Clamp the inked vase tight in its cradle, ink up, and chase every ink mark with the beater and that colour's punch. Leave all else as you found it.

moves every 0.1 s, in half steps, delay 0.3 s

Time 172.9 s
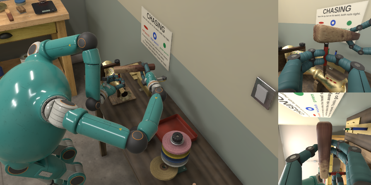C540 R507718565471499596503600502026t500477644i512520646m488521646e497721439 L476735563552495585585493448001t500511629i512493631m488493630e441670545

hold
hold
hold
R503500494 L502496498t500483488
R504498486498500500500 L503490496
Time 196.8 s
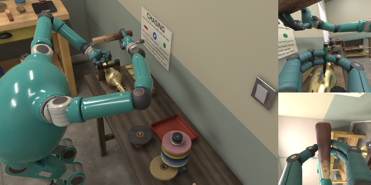C540 R479702601462512592522598496026t500477645i512521646m488521646e502694471 L454729592559482421424522438001t500510629i512492630m488492630e362694653

R480434499502504523500
hold
hold
hold
hold
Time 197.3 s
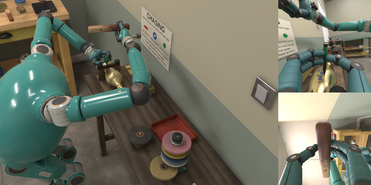C540 R473684603464501593501600499026t500477645i512521646m488521646e501690474 L454729592559482421424521438002t500511629i512492630m488492630e362694653

R519506505497500508500 L508496503497500506500
R537512508494500513500 L515490508494500511500
R545514509494500515500 L521488509494500515500
R543514511493500517500 L523492510493500519500
R541514511493500517500 L523494510491502521500
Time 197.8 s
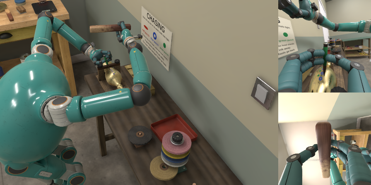C540 R476685603464501593498600498026t500477645i512521646m488521646e501690474 L455728593560483421424518438002t500511629i512492630m488492630e362694653

R543512509494500515500 L525496510490502523500
R545512509494500515500 L525498510490500523500
R543514511493500517500 L523498510491500521500
R541514511493500517500e499504520 L513506506494500513500
R538534506493498507500e499510516 L504510501
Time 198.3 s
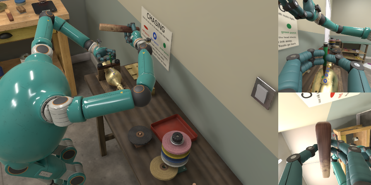C540 R488688606464501593483598492026t500477645i512521646m488521646e502694477 L462727596561489422421498438002t500511629i512492630m488492630e364693653

R515644496492490464500e505550509 L500508498
R492722489490484436500e506576501 Li500515490m500516489
R492554511498496488500e498518510 L500502500
R500330536508514554500
R501320531506514554500
